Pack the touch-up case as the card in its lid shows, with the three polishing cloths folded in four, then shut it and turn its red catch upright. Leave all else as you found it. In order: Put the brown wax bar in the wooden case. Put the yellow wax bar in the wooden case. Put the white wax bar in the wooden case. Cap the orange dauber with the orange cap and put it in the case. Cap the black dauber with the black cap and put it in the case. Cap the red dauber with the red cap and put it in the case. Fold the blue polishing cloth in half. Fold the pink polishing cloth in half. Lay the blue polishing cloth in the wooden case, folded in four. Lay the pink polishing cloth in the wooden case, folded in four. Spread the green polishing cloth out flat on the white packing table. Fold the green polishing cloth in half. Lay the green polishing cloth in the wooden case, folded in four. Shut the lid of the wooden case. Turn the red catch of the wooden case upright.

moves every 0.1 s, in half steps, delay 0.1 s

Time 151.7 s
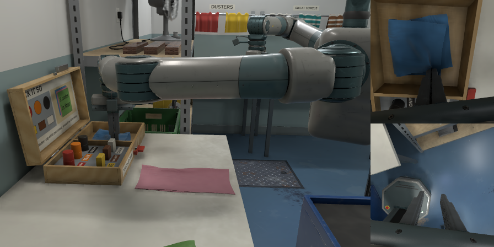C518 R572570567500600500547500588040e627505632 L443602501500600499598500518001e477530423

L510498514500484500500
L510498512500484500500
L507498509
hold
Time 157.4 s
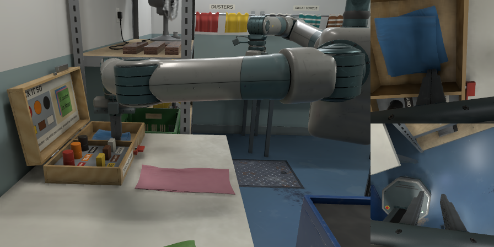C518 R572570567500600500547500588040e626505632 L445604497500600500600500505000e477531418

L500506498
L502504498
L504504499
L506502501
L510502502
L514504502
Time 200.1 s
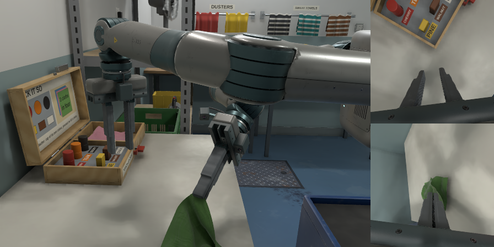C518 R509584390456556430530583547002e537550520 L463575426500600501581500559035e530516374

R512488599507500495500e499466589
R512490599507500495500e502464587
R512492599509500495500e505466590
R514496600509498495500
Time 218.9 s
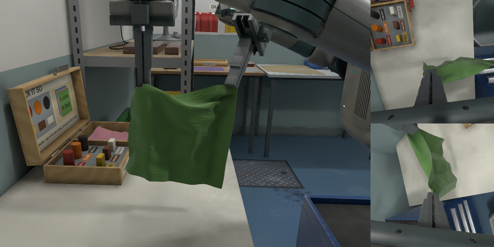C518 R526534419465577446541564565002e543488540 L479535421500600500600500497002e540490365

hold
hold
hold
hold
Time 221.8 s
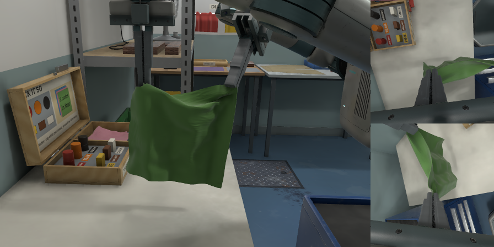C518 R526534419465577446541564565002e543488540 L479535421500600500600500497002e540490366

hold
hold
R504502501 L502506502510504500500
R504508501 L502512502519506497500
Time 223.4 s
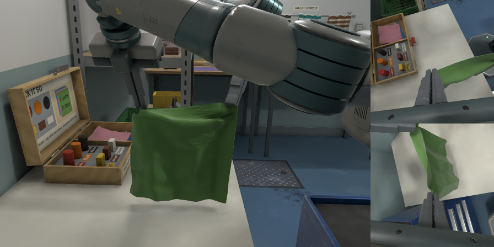C518 R527545419466577446541564565002e541495540 L478546421511583554598500479002e543513347

R504500503
hold
L504498503
hold
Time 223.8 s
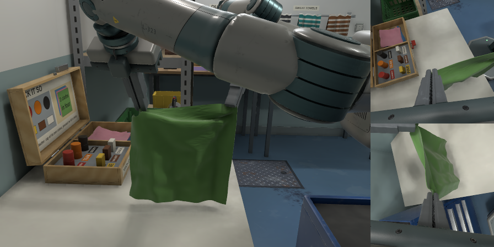C518 R527545419466577446541564565002e541495540 L478546421512582556598501479002e543514346

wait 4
R502500502 L503500505
R502510511 L504510513
R503524521498500502500 L504524525
R503536533 L504538537
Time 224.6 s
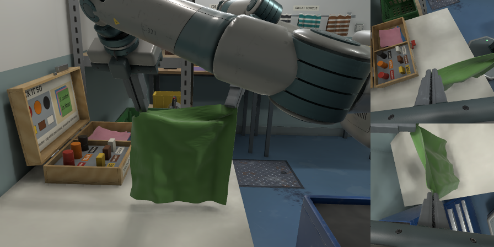C518 R527546420466577446541564565002e541495540 L478547422512582556598501479002e543514347

R503544541495502503500 L503546545498500498500
R504548547 L504550551498498500500
R506550550496500501500 L505552556496498499500
R507550554496500501500e504542560 L508552558494498501500e485516528
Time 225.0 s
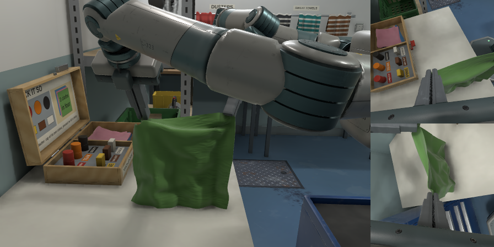C518 R527554426465575444540566564002e541502548 L478555429512582555598500479002e541519349

R506550558 L508550562491498503500e483510530
R508548562495500503500 L507550566489498502500
R509548564 L509550566488498502500
R509548564495500503500 L509550568488498502500
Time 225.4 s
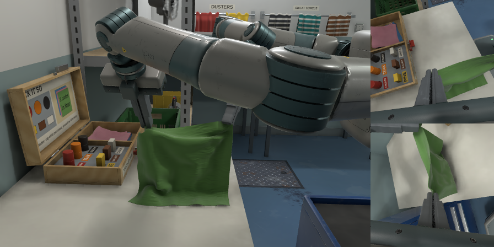C518 R528561434464574443539568562002e542507555 L479563438511585552598500480002e539520352

R509548564 L509550568487496504500
R507548564495500503500 L509550568487496504500
R508548562 L509548566487496504500
R508546562495500503500 L509548566487496504500e477504553
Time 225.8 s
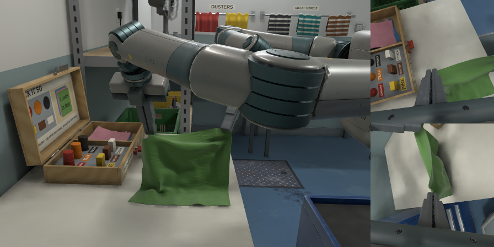C518 R528568444463572441538570561002e544515566 L479571448509588546598499482002e536521358

R508544562 L507548564485496504500e476504559
R508546560495500503500 L507546564485496504500e478500561
R510546561495500503500 L508546562485496504500e477502565
R508546558495500503500 L508546562485496504500
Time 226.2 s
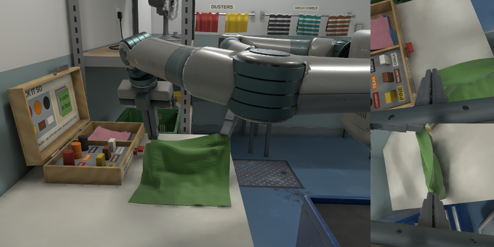C518 R529575453462570439537572559002e549523577 L480579458507592539599499484002e532522366

R508544558e545544568 L508544560483496503500
R508542558495500503500e550542565 L508544560483494503500
R508544558e552540566 L508544560483494503500
R508544558495500503500e554536562 L508544560483494503500
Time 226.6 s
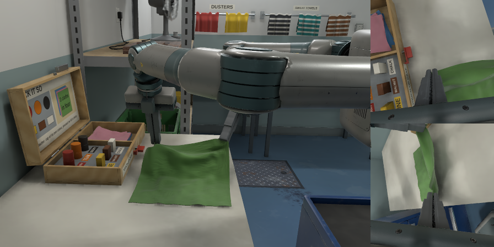C518 R530582463461568438536574557002e556530587 L481586467505595531599500487002e529521376

R509542556495500503500 L508542560483494503500
R509540554 L508538558483494503500
R509536554496500501500 L509536556483494503500
R507534552496500501500 L507534552486496502500
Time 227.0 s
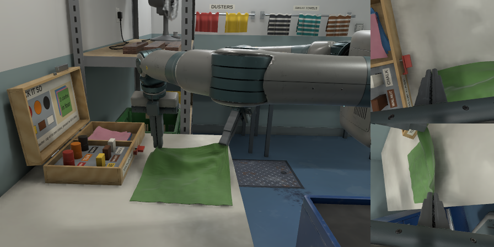C518 R531589471460566436535575556002e564536597 L482593477503597523599500490002e527522388

R506532550495500503500 L508532550486496502500
R506530548 L508530548486494502500
R506528548497500504500 L508528548483494503500
R506526548495500503500 L506526550483494503500e503504590
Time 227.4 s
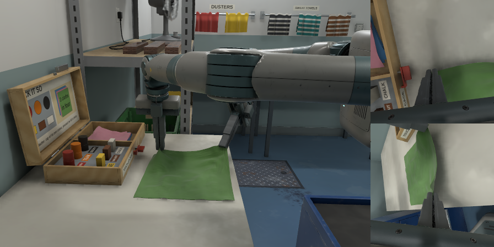C518 R531594479459564435534577554002e573540605 L483598485502599515600499492002e526523400

R506526548 L506526548485494504500e503504592
R507526544 L507524544486494502500
R506522539498500502500 L506522539488496502500
R504516525 L506516527
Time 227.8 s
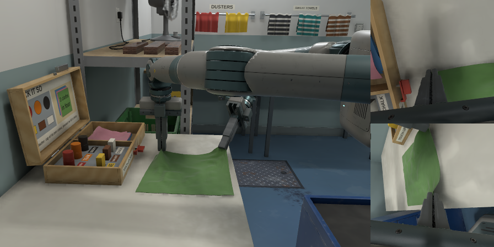C518 R532599487458562434533578553002e582542611 L483602492501600506600500495002e526524414

L504508515496498501500
R501502504
hold
hold
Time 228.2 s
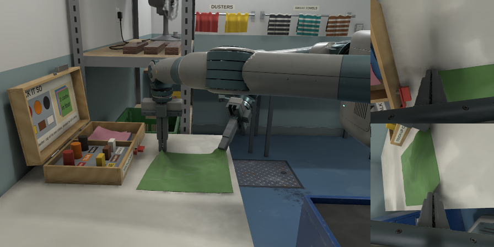C518 R532600490458561433533579552002e585543614 L484604495500600503600500496002e527525420

hold
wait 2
R501498496 L501498496
R501498494 L501498494
hold
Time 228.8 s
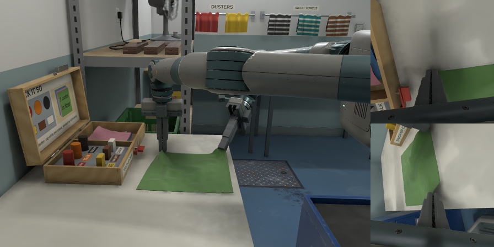C518 R532600490458561433533579552002e586543614 L484604495500600503600500496002e527525420

hold
R503498496
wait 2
L501502496496500499500
R503498496500500500510 L501506496494500501500
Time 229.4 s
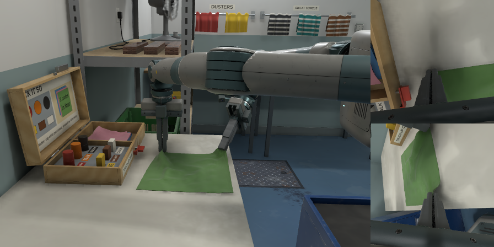C518 R532600489458562433533579552002e585543614 L484604495500600503600500496002e527525420

R502498498500500500507 L500510498494500501500
R502498498500500500506 L502510498
hold
hold
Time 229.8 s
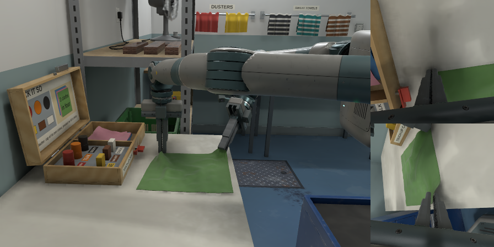C518 R532600489458561433533579552014e585543614 L483605495500600501600500496002e527525422

hold
R500498498500500500504 L500500498500500500510
R502496500 L498500498500500500508
R506494503 L494500499500500500507
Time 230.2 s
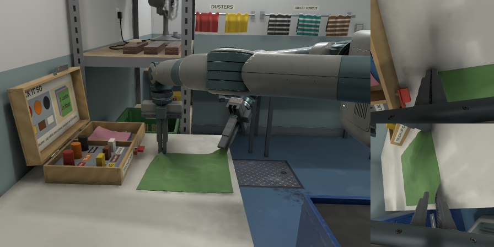C518 R532600489458561433533579552018e585543614 L483606495500600500600500496012e527526422

R509490508e509488508 L490500498
R510486512e512482510 L490498498500500500509
R512482514e516480513 L488498498
R513480516e520478515 L488498498500500500508
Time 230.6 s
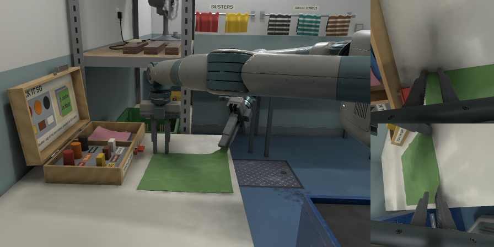C518 R533599490458561433533579552018e586542615 L482606495500600500600500496028e527526423

R515480519e524480516 L488500500
R515478519e525478518 L490498500
R515478519e526480516
R515478519500500500503e524476514 L496498497
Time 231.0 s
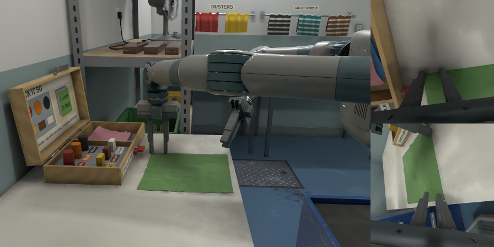C518 R535596494458561433533579552018e591538618 L480606495501600500600499496036e527527425

R514476514 L499490496
R512472512500500500503 L501478496
R509466508 L501460494
R506462503 L504450490
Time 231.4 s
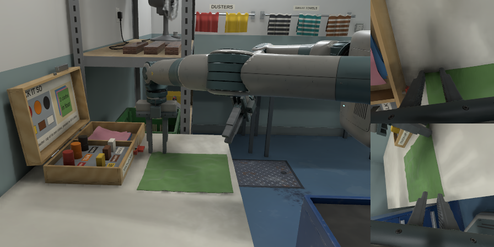C518 R537593496458561433533579552024e594535619 L479605495500600500600500496036e527526425

R504470499 L504458490
hold
L503486496
R500496498
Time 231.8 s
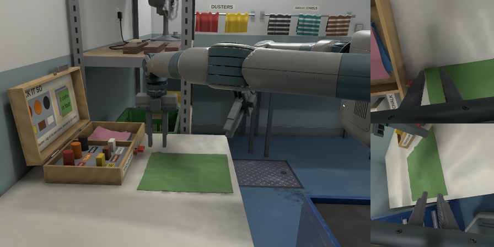C518 R537588497458561433533579552024e595532620 L479599494500600500600500497036e527523423

hold
L502498498
L503498496500498500500
R501500492504498499500 L502496490500490500500
R499500484511494498504 L503494482500478500500e500490488
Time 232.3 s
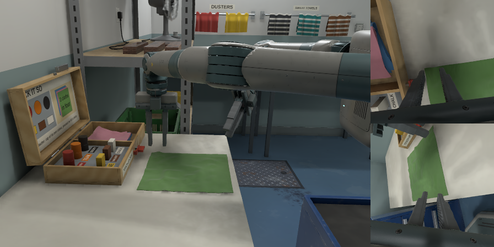C518 R537588497458561433533579552024e594532620 L479598494500600500600500497036e527523423

R498500473517490493500 L502490474500466500500
R495500467524486492506 L503488468500458500503
R496500463526484488500 L504488466500454500500
R494502461528482489503 L504488466500454500500
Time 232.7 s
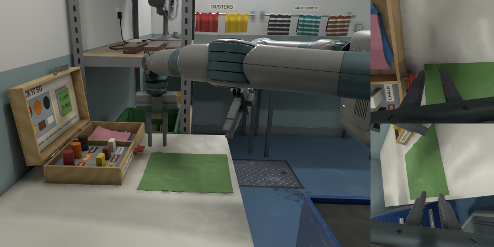C518 R537588494463567436533574558030e588528616 L480598491500600500599500511038e527521420

R496502461528482489500e410432430 L504488466500454500500
R494500461528482489500e415432429 L502488466500452500500
R496500461528482489500 L504488466500452500500
R494500461528482489504 L502488464500452500500
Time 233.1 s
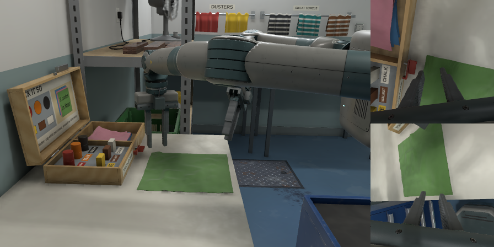C518 R536589488473578443531563572033e574519607 L480596486500600500594500535039e526519415

R494500461530482489500 L504490466500452500500
R494502461530482489500 L502492466500452500500
R494504461530482489500 L502494466500452500500
R495506459530482491503 L502496466500454500500e500492476
